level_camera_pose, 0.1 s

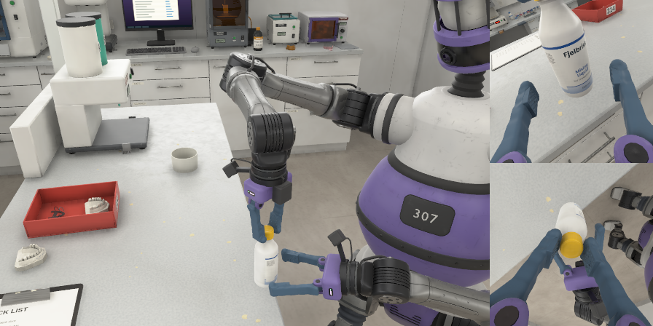R 45 488 641, 1 100 1, 72 -1 69, 26. L 78 585 627, -94 17 30, 31 1 95, 90. Camera 687, 0 47 88, 100 0 0
R511622410501600501572499569026 L520646407406517530531501595090

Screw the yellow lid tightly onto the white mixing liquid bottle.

R505622415501600501572499569000 L529644404408525531532500595090
